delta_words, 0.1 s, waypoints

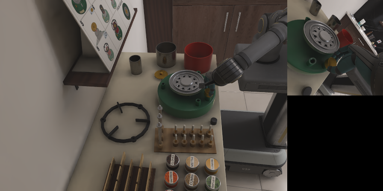R 205 663 653, -1 100 0, -4 0 100, 27, tips 13 20 104, 20 60 105, 5 60 105. Base. Camera 775, -6 71 70, 100 9 0

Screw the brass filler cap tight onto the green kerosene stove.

R right 0 cw 6 tipright 1 close 14t504514497i499493498m500495499 B500499500
